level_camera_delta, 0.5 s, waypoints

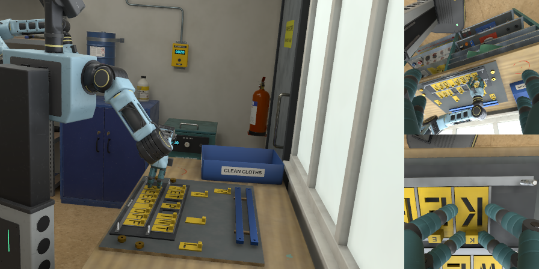R -151 612 1620, -14 99 0, 7 1 100, 30, tips 19 -23 131, 19 23 131, -19 14 129, -19 -13 129. L -536 208 1780, 30 94 -16, 44 1 90, 112, tips 19 66 131, 19 -66 131, -19 -66 131, -19 66 131. Base. Camera 652, 2 23 97, 100 -7 0

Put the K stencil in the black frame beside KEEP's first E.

R506493499500500500510t500494500i500506500m500509500r500491500 L500500500 B500500500
